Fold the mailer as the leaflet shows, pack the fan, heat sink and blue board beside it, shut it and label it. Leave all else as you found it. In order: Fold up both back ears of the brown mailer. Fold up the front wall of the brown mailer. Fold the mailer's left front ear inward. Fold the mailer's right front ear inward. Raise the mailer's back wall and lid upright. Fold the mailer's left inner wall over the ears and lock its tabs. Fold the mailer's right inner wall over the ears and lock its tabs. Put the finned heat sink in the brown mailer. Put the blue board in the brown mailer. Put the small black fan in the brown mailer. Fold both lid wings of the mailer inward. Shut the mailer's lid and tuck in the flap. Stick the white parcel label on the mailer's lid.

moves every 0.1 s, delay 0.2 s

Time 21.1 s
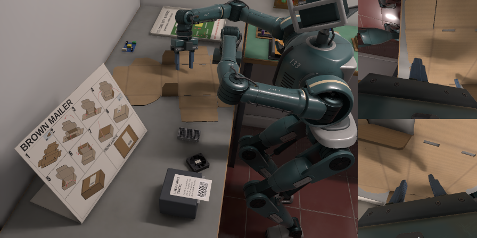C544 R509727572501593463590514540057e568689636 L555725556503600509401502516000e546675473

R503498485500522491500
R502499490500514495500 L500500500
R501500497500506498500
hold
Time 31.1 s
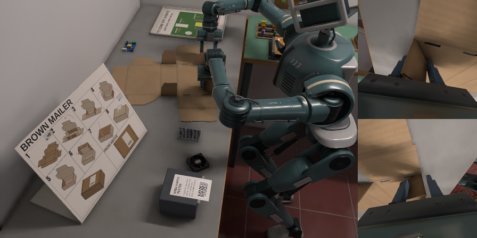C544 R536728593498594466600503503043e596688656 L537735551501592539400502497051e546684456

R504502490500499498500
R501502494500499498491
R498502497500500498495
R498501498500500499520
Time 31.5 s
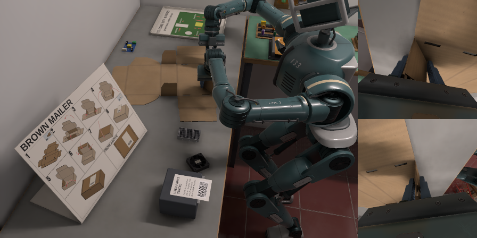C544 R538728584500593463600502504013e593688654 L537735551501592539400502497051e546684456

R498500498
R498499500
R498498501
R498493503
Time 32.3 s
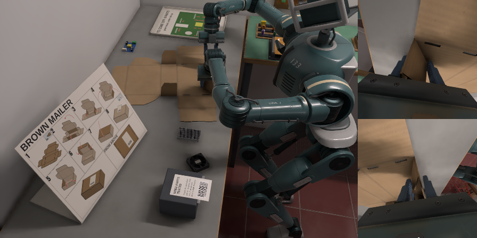C544 R538722585501593463600501503030e592686654 L537735551501592539400502497051e546684456

R432502506513500500540
R432503506514500500540
R434504506514500500540
R439504505513500501540
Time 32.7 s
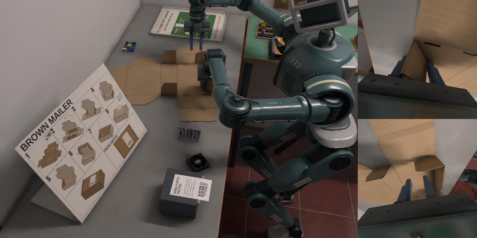C544 R518713590501597475600500504032e577681645 L537735551500592539400501497051e546684456

R460504504509500501540
R482504502504500501540
R493503502501500501538
hold
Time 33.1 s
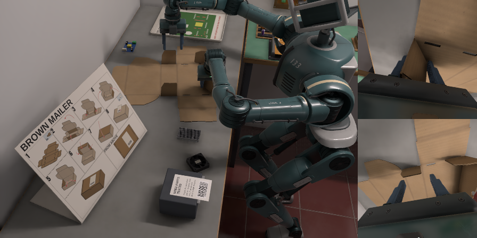C544 R495714592501600492600499504068e561677626 L537735551500592539400501497051e546684456

hold
hold
hold
hold
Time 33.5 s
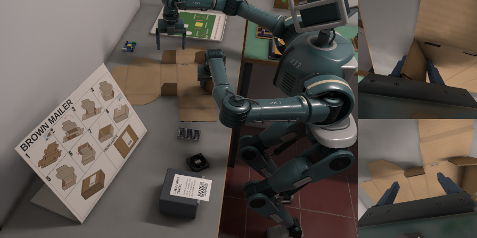C544 R494714593500600493600500504104e561677626 L537735551500592539400501497051e546684456

R498503501
hold
hold
R498503500
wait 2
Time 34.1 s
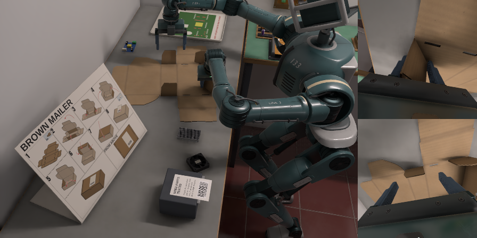C544 R494714593500600493600501504106e561677626 L537735551500592539400501497051e546684456

R499530503 L496515502
R501553505 L496515504
R508532505500500498500
R515497503500500498500 L496515504
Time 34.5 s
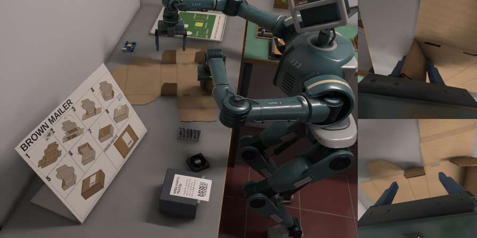C544 R494719593499600493600501504106e561679627 L537735551500592539400501497051e546684456

R517481501500500498500
R520482502500500496500
R524484502500500496500
R528488503500500496500e515492515
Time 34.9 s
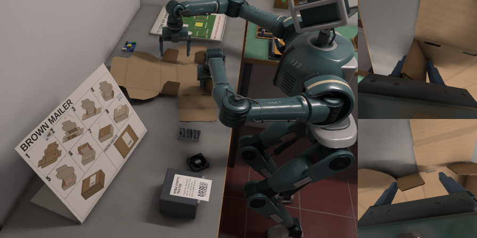C544 R500723594501600494600500504107e564681632 L536735551500593538400502497051e546684456

R529493503500500497500
R528499503500500499500
R522504503500500501500
R516507503500500502500
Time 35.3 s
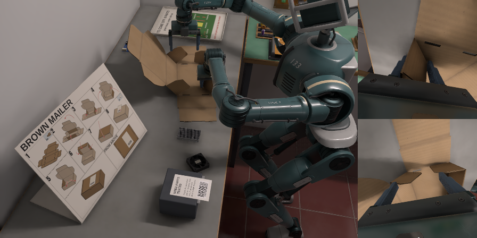C544 R511716594503600494600497504106e570678638 L536735551500593538400502497051e546684456

R509510502499500502500
R503512501499500501500
R500514500
R500517499500500498500 L497513504
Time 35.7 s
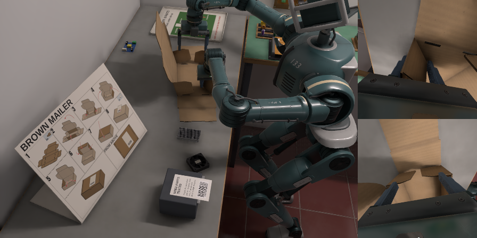C544 R519717595497600493600503504106e577680644 L536735551500593538400501497051e546684456

R500518498 L497504504
L497495504500501498507
R500519499 L498492504
L499491502500501499517
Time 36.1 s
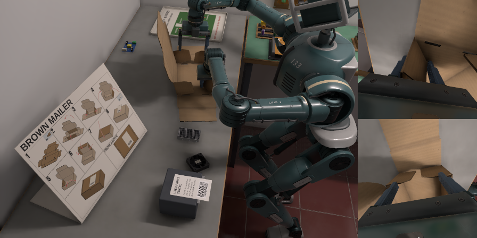C544 R519717594496600493600504504105e577680644 L536735552501593537400502497052e546684457

L498493500
L496491499500500499517
L496483496
L496474493
